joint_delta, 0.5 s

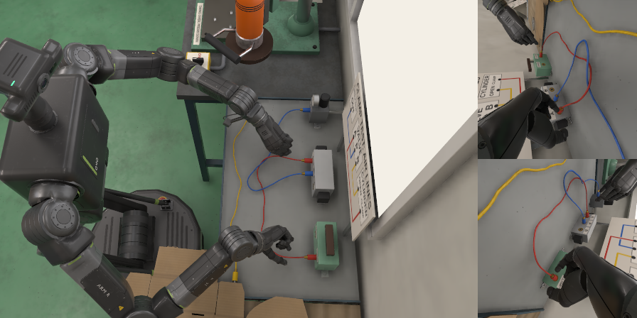R joints 39 40 -42 98 35 -61 -50, 574 -250 81, 60 -45 -66, 35 89 -29, 19, tips 15 22 125, 15 71 126, 6 43 72, -10 41 64, -21 39 58. L joints 47 29 -50 88 46 -49 -56, 608 112 82, 68 16 -71, -15 99 7, 22, tips 15 -21 124, 15 -73 125, 6 -43 73, -10 -40 66, -22 -39 60. Torso joints 359. Base. Camera 444 -536 1326, 0 44 -90, 100 -4 -1

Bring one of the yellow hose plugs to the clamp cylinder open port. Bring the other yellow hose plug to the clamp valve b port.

R394446542623189325837502t500499499i500501500m500500502r500500502l500500502 L383519578647195368820499t500500500i500501500m500500501r500500499l500500500
